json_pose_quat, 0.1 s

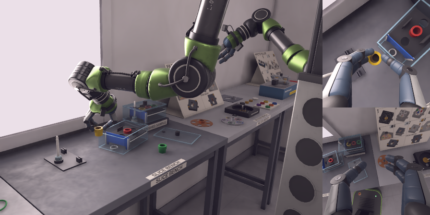R 500 -159 332, 67 12 -74, 17 -99 0, 43, tips 0 -31 146, 12 29 147, -12 29 147. L 510 372 105, 51 -6 -86, -34 -93 -14, 20, tips 0 19 145, 12 -13 145, -12 -24 147. Camera -434 728 478, 80 -53 -28, -54 -84 4
{"right": {"position": [0.500, -0.159, 0.332], "rotation": [0.032, -0.928, -0.080, -0.362], "gripper": 0.043, "thumb": [0.000, -0.031, 0.146], "index": [0.012, 0.029, 0.147], "middle": [-0.012, 0.029, 0.147]}, "left": {"position": [0.510, 0.372, 0.105], "rotation": [0.020, -0.946, 0.187, -0.263], "gripper": 0.020, "thumb": [0.000, 0.019, 0.145], "index": [0.012, -0.013, 0.145], "middle": [-0.012, -0.024, 0.147]}}

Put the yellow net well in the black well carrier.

{"right": {"position": [0.501, -0.159, 0.332], "thumb": [0.000, -0.031, 0.145], "index": [0.012, 0.030, 0.147], "middle": [-0.012, 0.030, 0.147]}, "left": {"position": [0.523, 0.321, 0.121], "rotation": [0.003, -0.925, 0.271, -0.268], "gripper": 0.006, "thumb": [0.000, 0.013, 0.143], "index": [0.012, -0.012, 0.144], "middle": [-0.012, -0.011, 0.143]}}
